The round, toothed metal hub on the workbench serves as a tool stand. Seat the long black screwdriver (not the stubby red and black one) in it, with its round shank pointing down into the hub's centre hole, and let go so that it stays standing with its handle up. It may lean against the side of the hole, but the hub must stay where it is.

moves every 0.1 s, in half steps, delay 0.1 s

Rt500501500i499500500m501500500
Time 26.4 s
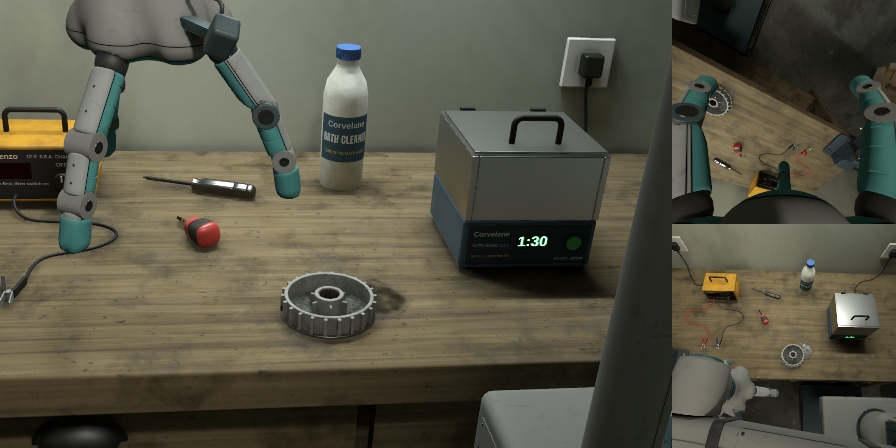C525 R468569412500600500401500488185t500394679i591553679m409553679e574494396

R500500513500496500500t500512500i490494500m510494500
R501502532500492500500
R502506552500488500500t500510499i491495499m509495499
R501508570500482500500t500507499i491495499m509495499
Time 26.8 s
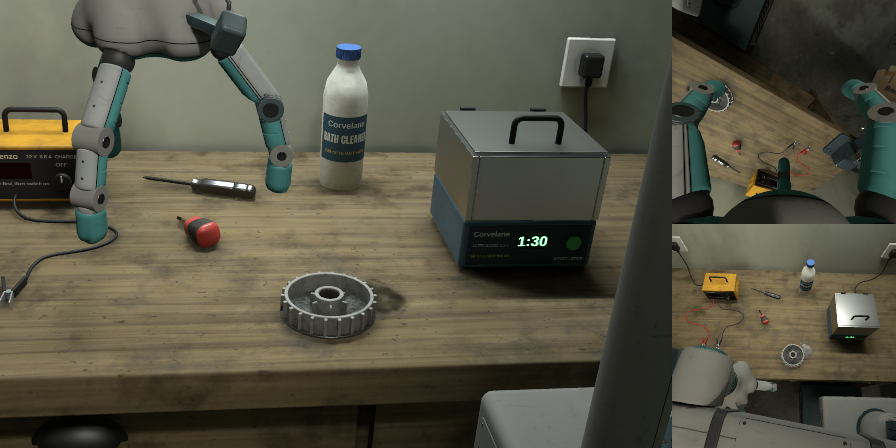C525 R468570417500600500401500483169t500406679i582547679m418547679e573494397

R500508586500478500500t500506500i490494500m510494500
R503510596500476500500t500506500i490494500m510494500
R504512600500474500500t500506500i489494500m511494500
R502512602503474500500t500507500i490494500m510494500
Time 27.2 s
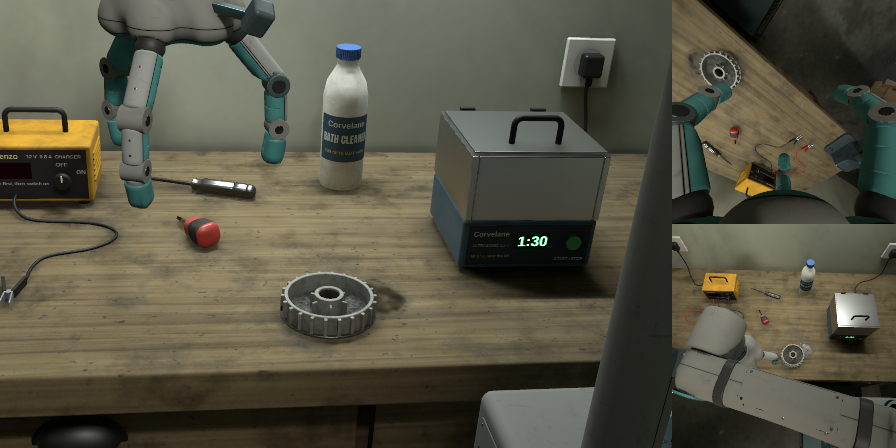C525 R469572436500600499406500467147t500414679i570541679m430541679e570495401

R501512603503474500500t500508500i490494500m510494500
R502514602501474502500t500508500i489494500m510494500
R502516602501474502500t500509500i490494500m510494500
R502516602503474500500t500509500i490494500m510494500
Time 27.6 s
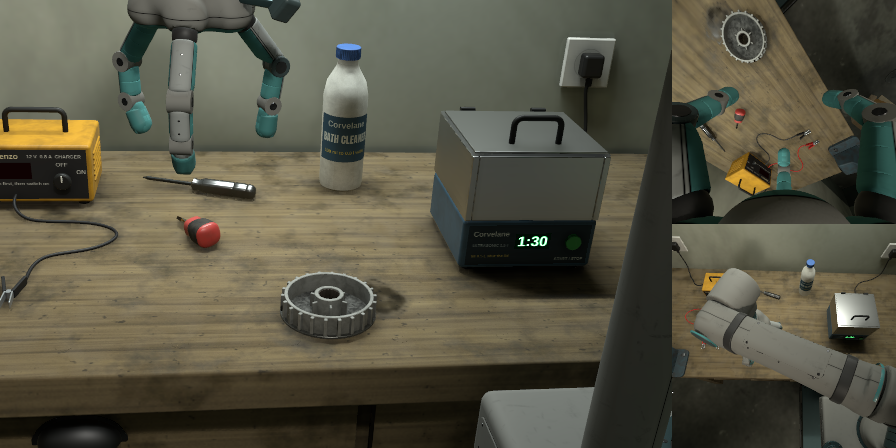C525 R469575459500600499415499448121t500423679i558533679m442534679e564498408

R501516600502474499500t500509500i490494500m510494500
R501516600503474500500t500509500i490494500m510494500
R504520600503474500500t500511500i490494500m510494500
R504522600501474502500t500512500i490494500m511494500
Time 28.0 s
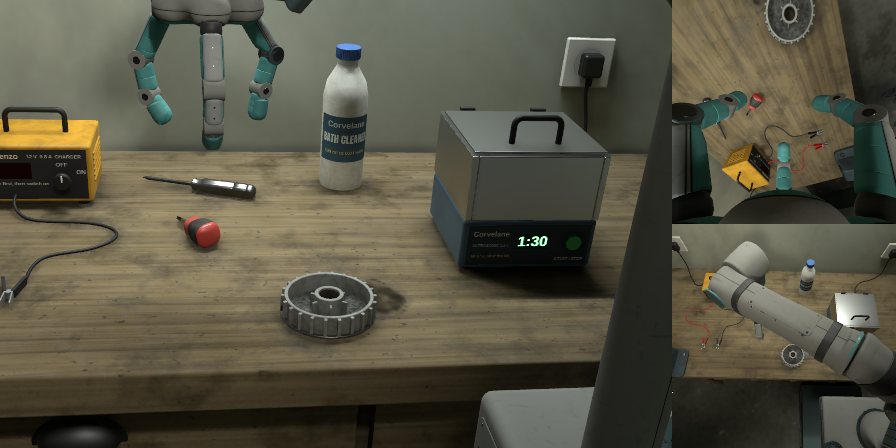C525 R470579481500600500427500432095t500435679i546527679m454527679e557503417

R502524599500474500500t500512500i496498500m505498500
R501524600503474500500t500512500i496498500m505498500
R501528597503474500500t500512500i497498500m503498500
R501530597501474502500t500503500i495497499m505497499
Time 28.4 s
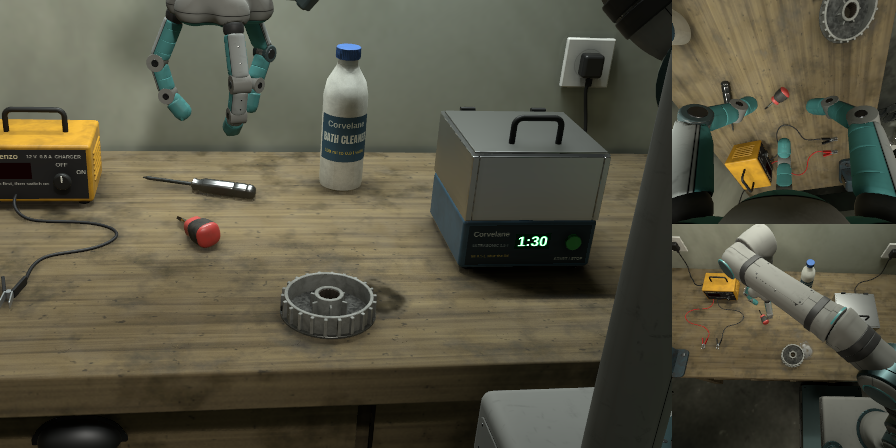C525 R470584503500600500442500418074t500450679i539523679m462523679e550512429

R501534597501474502500t500512496i481489493m518489493
R503538596503476500500t500505499i494497498m506497498
R502540584503478500500t500515496i485492494m515491494
R502540569500480500500t500498502i510506504m490506504
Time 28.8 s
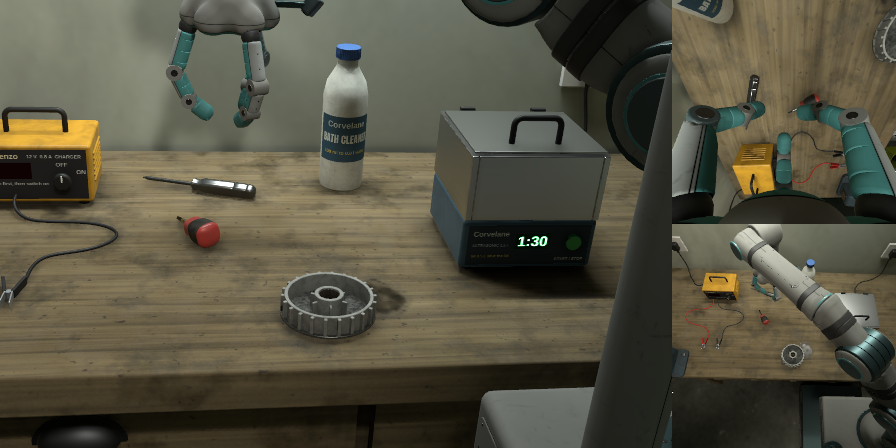C525 R471592524500600500459500409049t500460677i527516675m473516675e543527443

R501540560500480500500t500496502
R500548553501482502500
R500554546501482502500
R499550531503484500500
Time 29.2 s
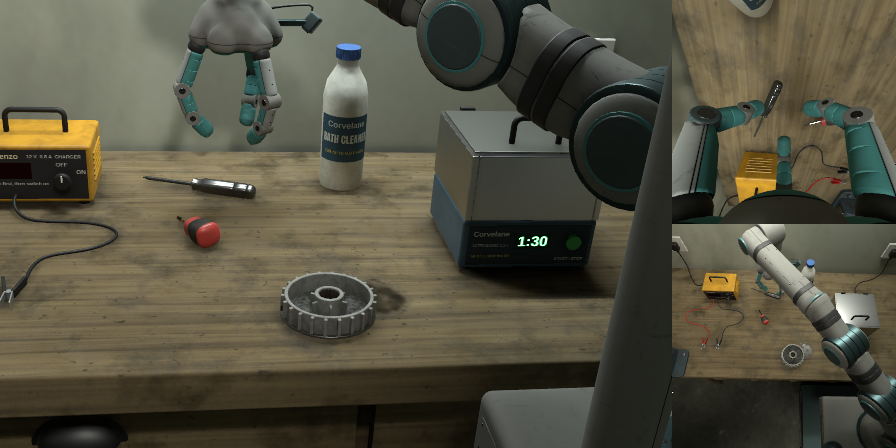C525 R472602536500600499473499404063t500458679i536521679m465521679e538545453

R499542516502490499500
R499520506501494502500
hold
hold
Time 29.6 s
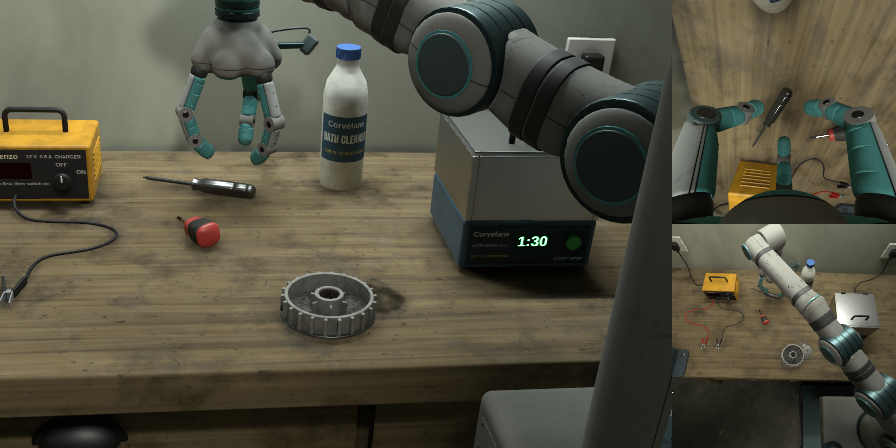C525 R472610540500600500481500402065t500458679i536521679m464521679e537552456

hold
hold
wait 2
R499518498t500505500i496497500m504497500
R497538500500502500500
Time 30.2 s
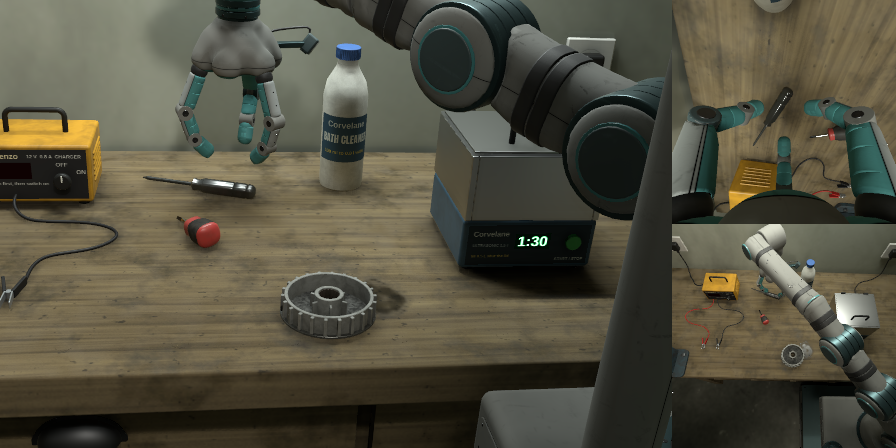C525 R472609540500600500481500402065t500458679i536521679m464521679e537551455

R497552500i496497500m504497500
R497554500500502500500t500503499i495498498m504497498
R499552498t500512496i485492494m515492494
R500542500t500504499i494497498m506497498
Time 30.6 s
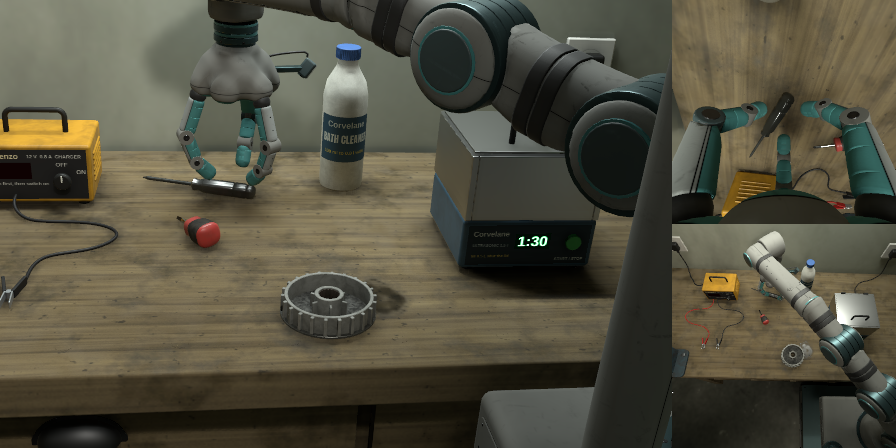C525 R471620539500600500479500402054t500463679i532518679m468518679e537551455

R501528502t500510497i488493495m513493495
R501516502t500494503i508504504m492504504
R500506500m491505504
R500504500t500492503m489506505
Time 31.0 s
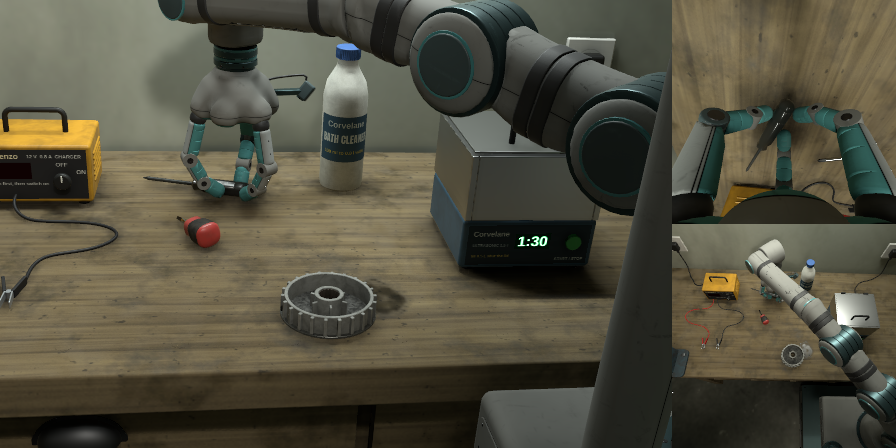C525 R471626540500600500479500402032t500471676i521512675m479512675e537552455

hold
Rt500496501i503502501
Rt500503501i497499501m503498501
Rt500504500m504498500
Rt500505500i496498500m504497500
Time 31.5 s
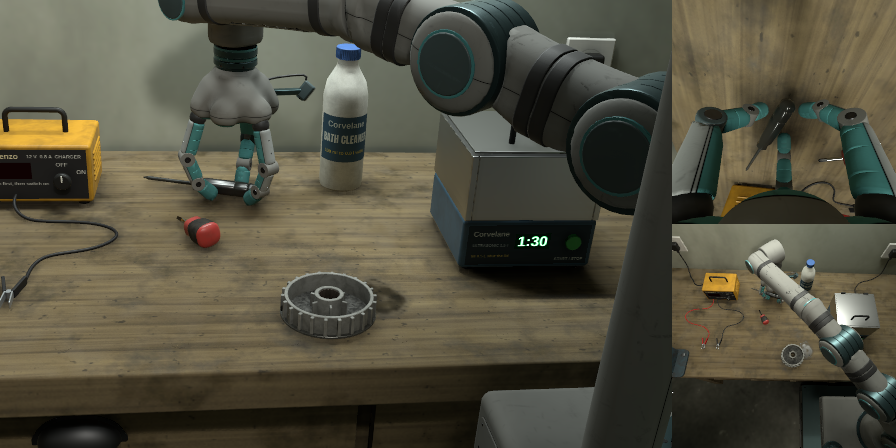C525 R471626540500600500479500402049t500465679i529517679m471517679e537552455

Rt500506500i495497500m505497500
Rt500505500i495497500m505497500
Rt500505500i496497500m505497500
Rt500506500i495497500m505497500
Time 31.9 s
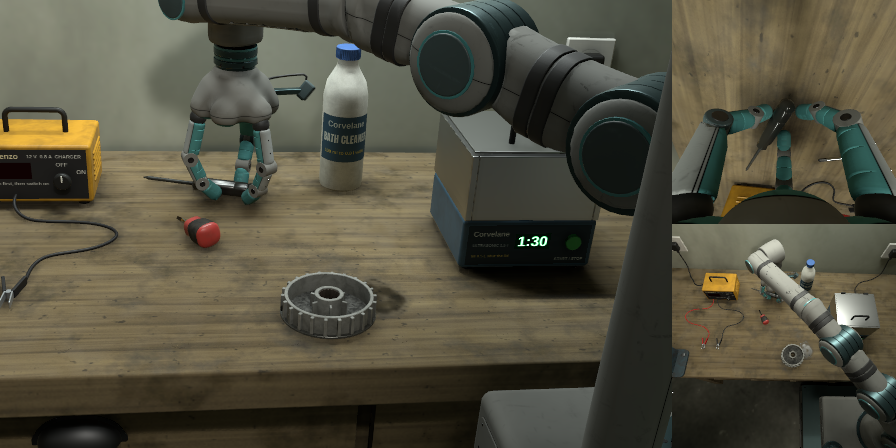C525 R471626540500600500479500402037t500472679i525514679m476514679e537552455

Rt500501500i495497500m505497500
Rt500500499i500500499m506496499
Rm507495499
Ri501500499
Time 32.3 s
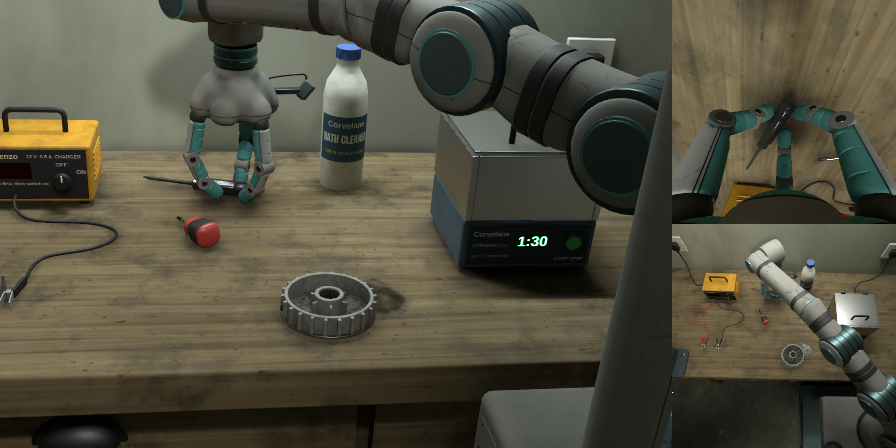C525 R471626540499600500479500402032t500472680i521513680m479513680e537551455

Rm506496499
Rm507495499
Ri501500500
Rm504497498
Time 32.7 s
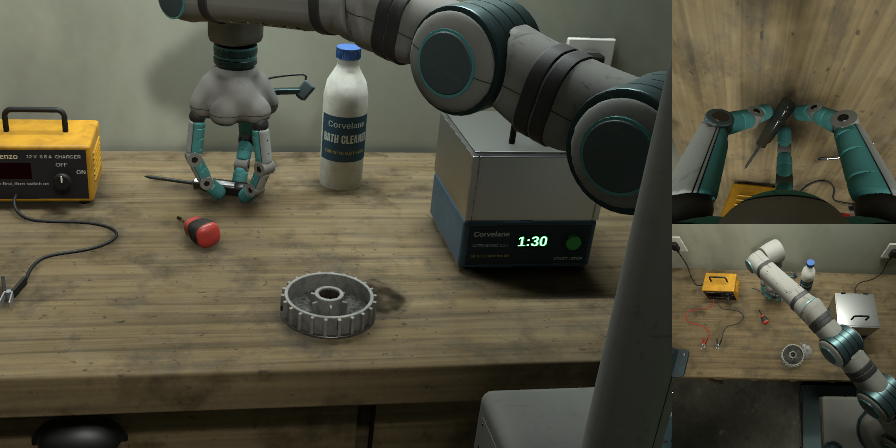C525 R470626540499600500479500402031t500471679i522513679m483511680e537551455

Rt500509496i491495496m511493493
Rt500517492i482490490m519488486
Rt500522489i476486485m525484482
Ri482488488
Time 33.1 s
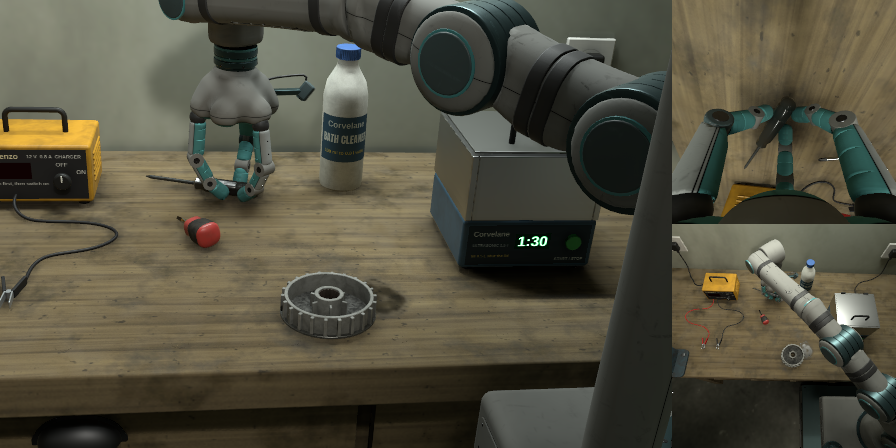C525 R471626540499600500479500402022t500473678i516511676m489510678e537551455

Ri488490492
Ri489491492m514486488
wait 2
R502490493500498497500
R507474487501496494500
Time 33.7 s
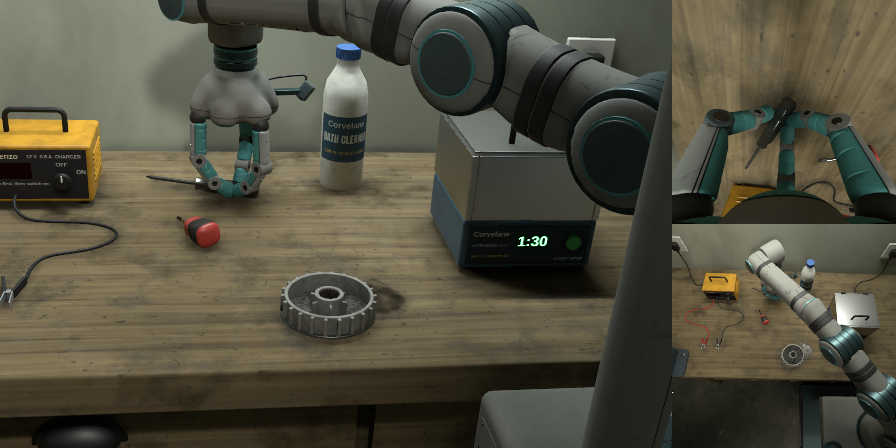C525 R471626540500600500479500402014t500474678i510508673m495509674e537551455

R511454479505492486500
R520446470507488480500
R524448456507486480500
R531452449508488481500
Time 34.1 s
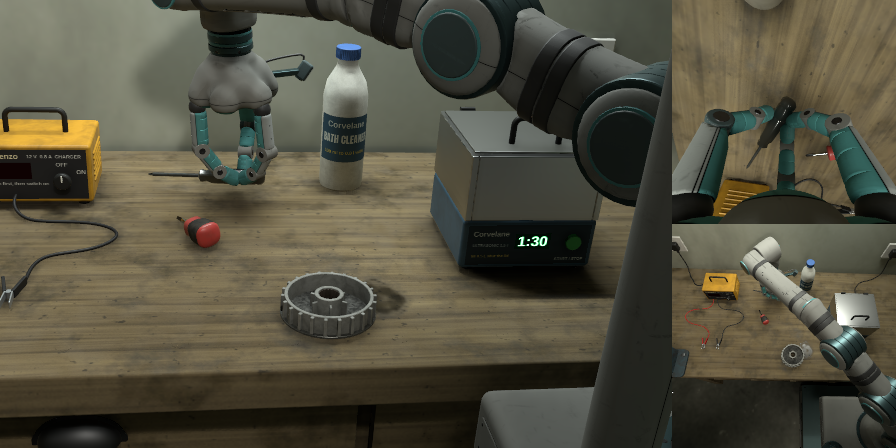C525 R474618535509600503485505401014t500474678i510508673m495509674e537545451

R533454442508488481500
R539456435509486478500
R543458427507486477500
R548458421509486476500
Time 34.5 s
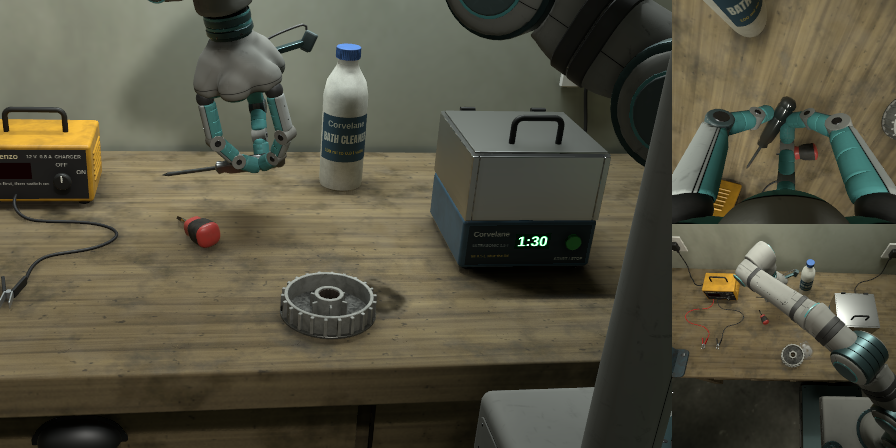C525 R482608523522597511496512401014t500474678i510508673m495509674e542527440

R554458416509484473500
R556460412509484473500
R559464412509484473500
R562466413509484473500
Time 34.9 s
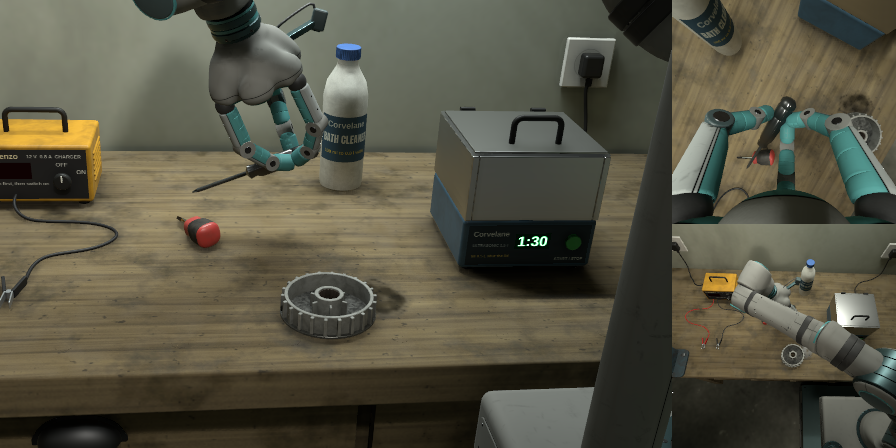C525 R493599505537590522511519402014t500474678i510508673m495509674e550512425

R563468411509484473500
R564470413509484473500
R564474413510484470500
R566476415510482470500
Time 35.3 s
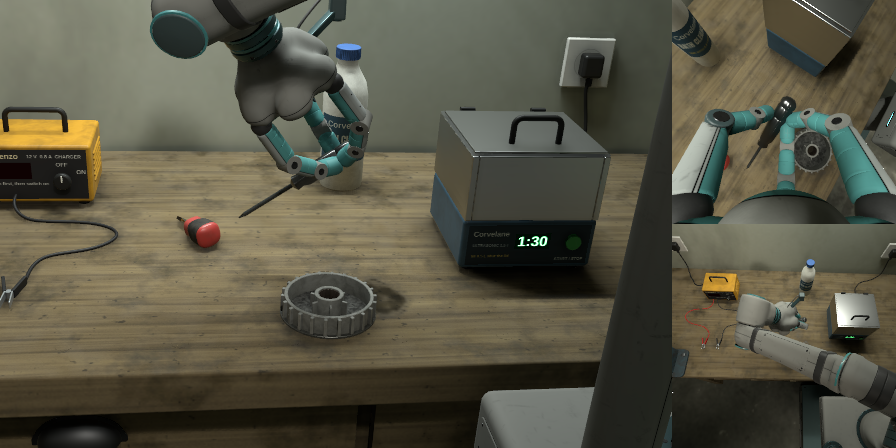C525 R507592487550580534527523407014t500474678i510508673m495509674e561502412

R565480417511482469500
R555484430510484470500
R542492446508486474500
R524496466505490481500
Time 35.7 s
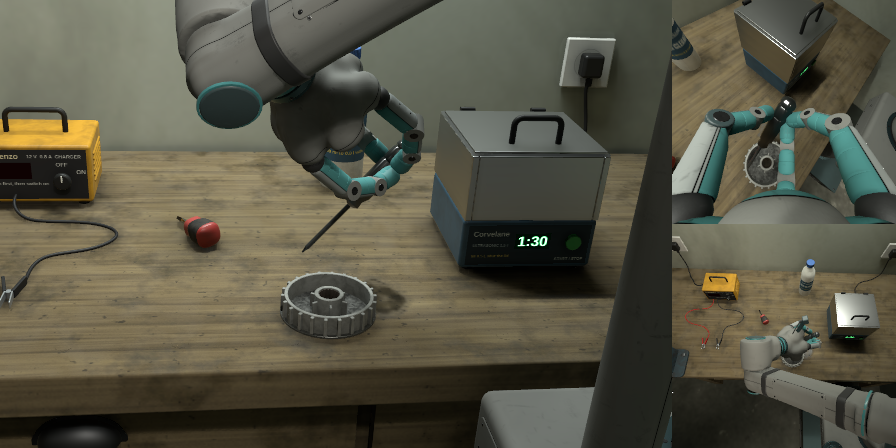C525 R521587470560564548545523414014t500474678i510508673m495509674e571498403

R508500484505494486500
R501502494503498490500
hold
hold
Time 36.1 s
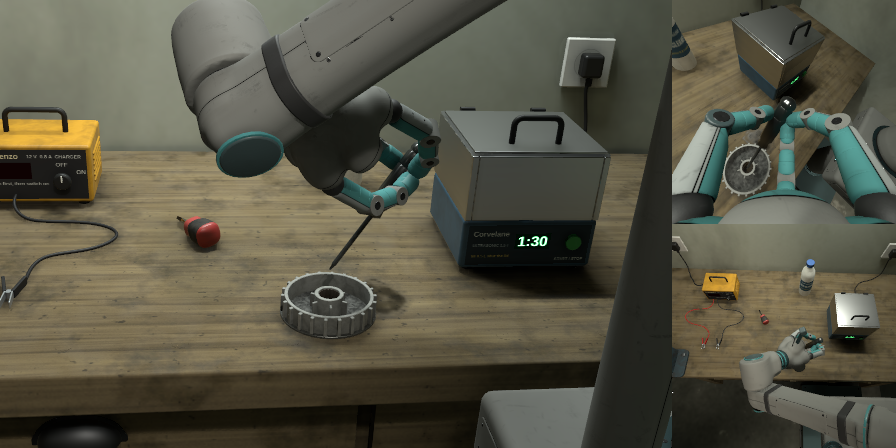C525 R524587465564555554552520417014t500474678i510508673m495509674e572498401

R500498500
hold
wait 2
R500510500500500503500
R500520500
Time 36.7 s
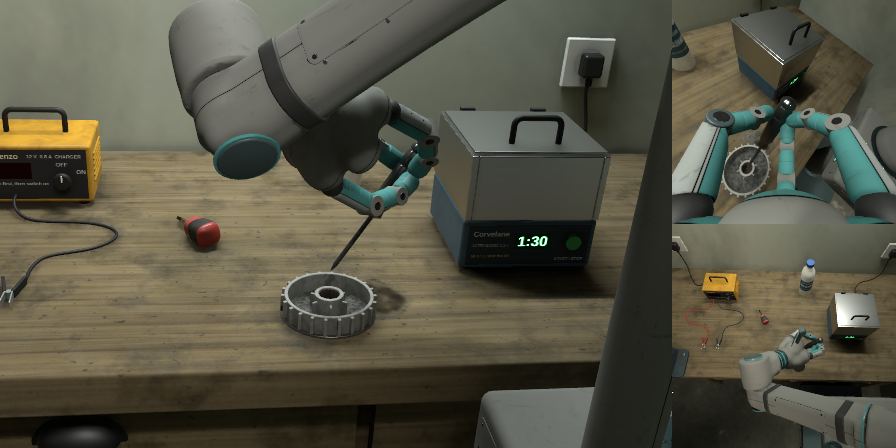C525 R524587465564555554552520417014t500474678i510508673m495509674e571498401

R503526500500500503500
R500530500501500504500
R499530498
R496532498
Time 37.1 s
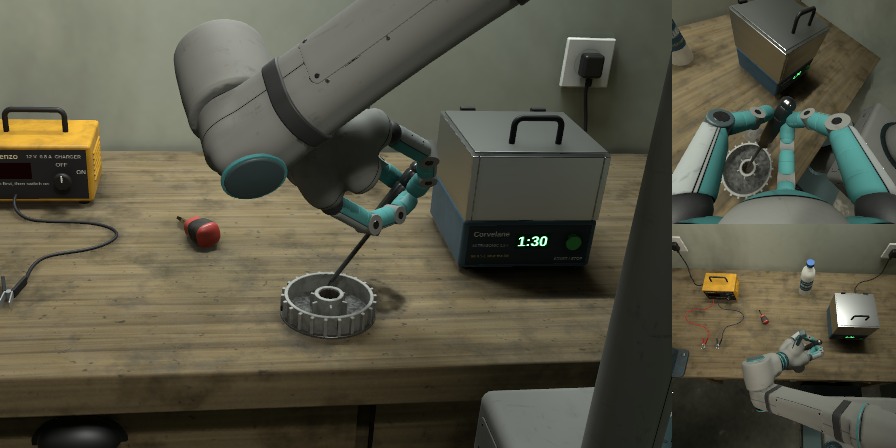C525 R524593465563556554552522417014t500474678i510508673m495509674e570499401

R493530498498500501500
R493530498
R493526498
R493520498
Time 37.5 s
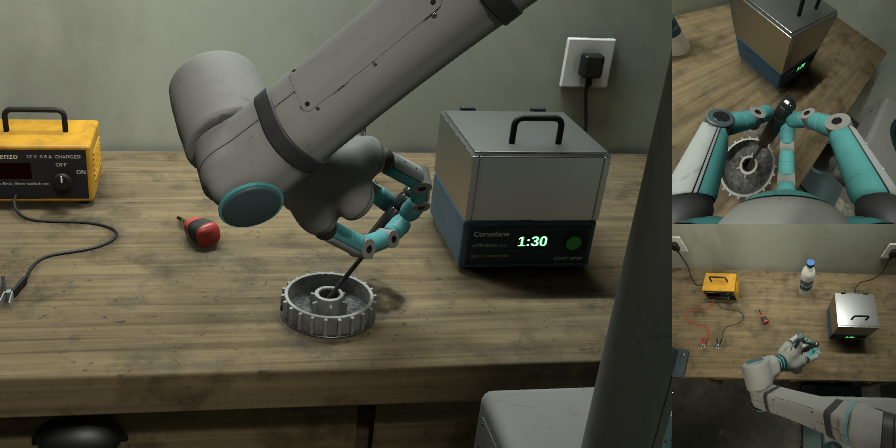C525 R523600465563557553551521417014t500474678i510508673m495509674e566501401

R494514499
R497510500
R499504498
hold
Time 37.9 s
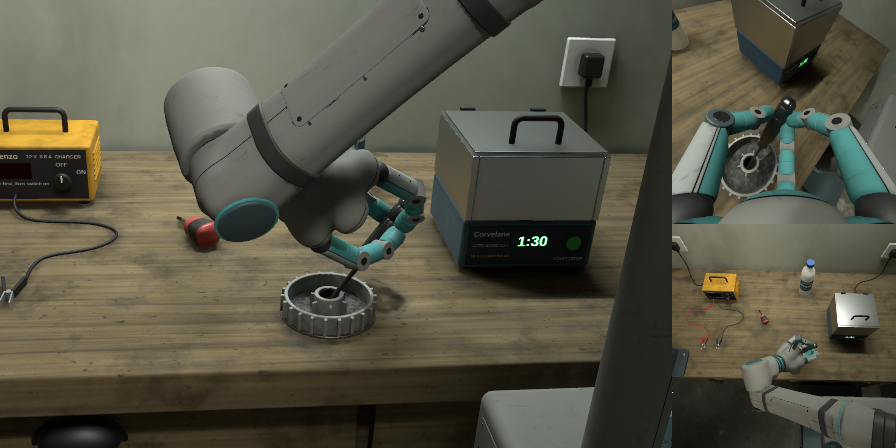C525 R522603465563557553551521417014t500474678i510508673m495509674e564502402

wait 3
Rt500516492i492493494m510489491
Rt500502497i507501501m493500499
Rt500486500i524511505m473511504
Rt500481501i529514506m469514505
R500500500t500480502i526514505m468514505
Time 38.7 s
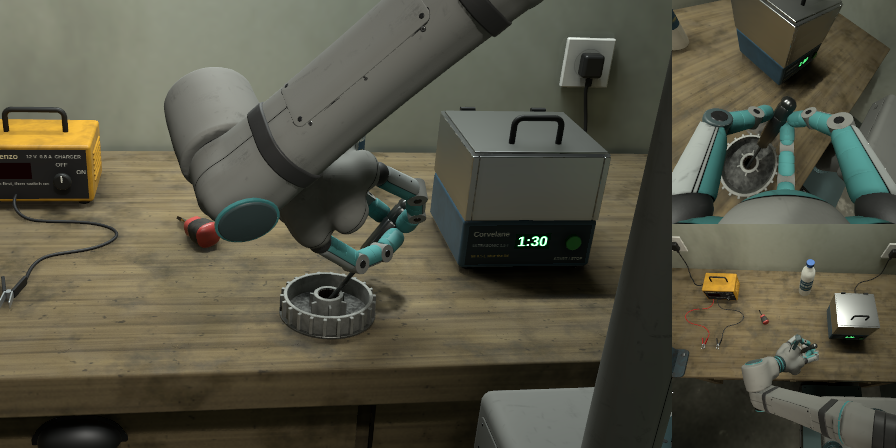C525 R522603464562557553551522417023t500471677i516511674m489510674e564502401

Rt500491501i513507502m483507502
Ri505503501m493502500
hold
R496496498
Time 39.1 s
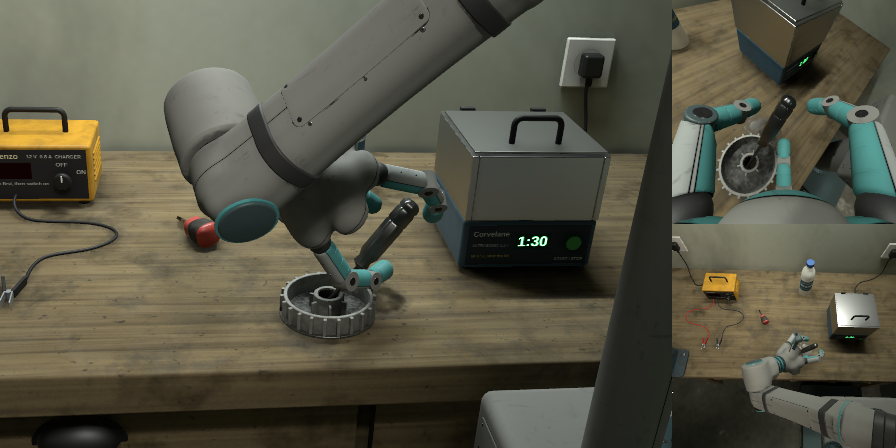C525 R522603464562557553551521417074t500453679i540523679m459523679e564502401

R490490490i499500500
R481480482
R471468475
R461456469
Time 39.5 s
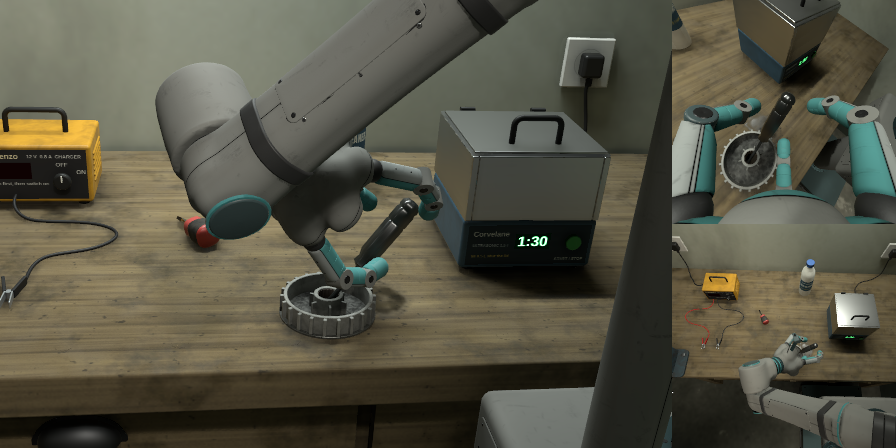C525 R520601462562557553552521417074t500453679i540524679m460523679e563502401

R456444463
R457436460
R459428463
R465434471
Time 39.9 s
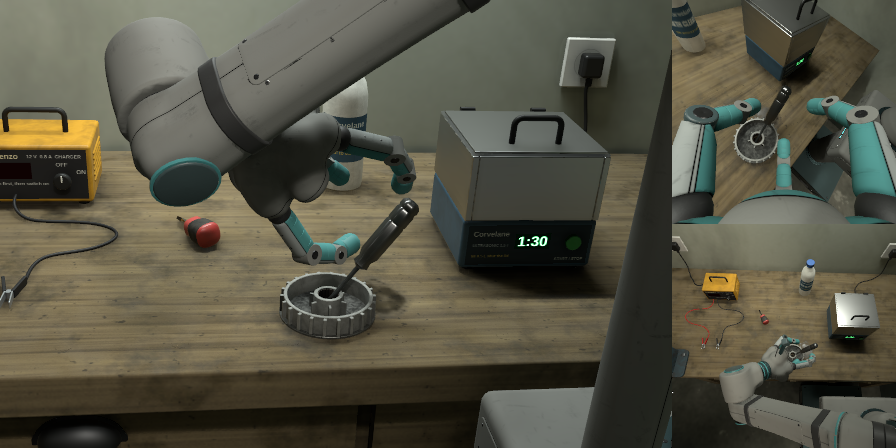C525 R510589455562557554552522417073t500453679i540524679m460523679e562501398

R477448480
R489468489
R495486496
hold
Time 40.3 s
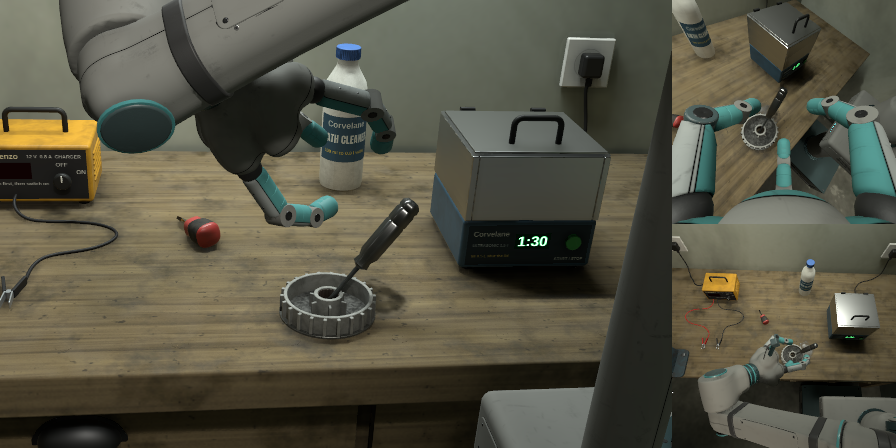C525 R505578450562558553551522417073t500453679i540524679m460523679e562501397

hold
hold
hold
hold
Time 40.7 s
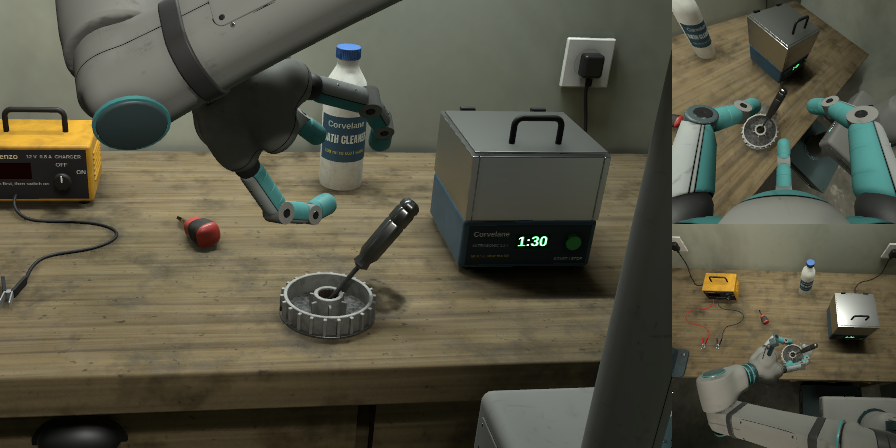C525 R505577450562557553551521417073t500453679i540524679m460523679e561501397

hold
hold
hold
hold
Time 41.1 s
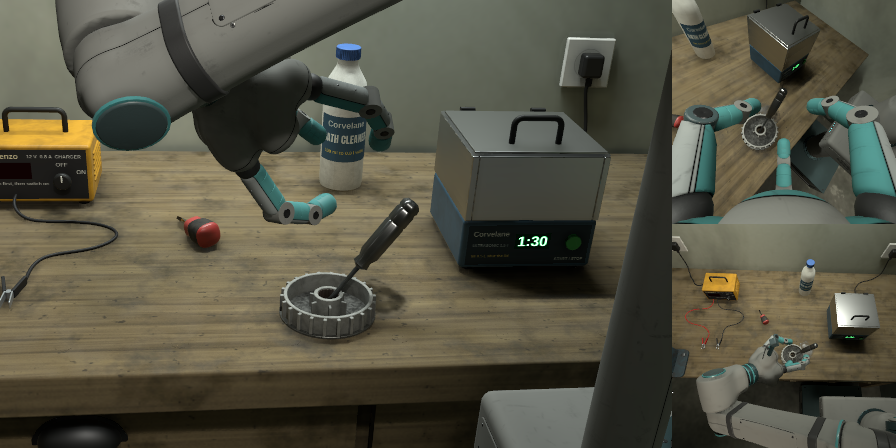C525 R505577450562557553551521417073t500453679i540524679m460523679e561501397

done
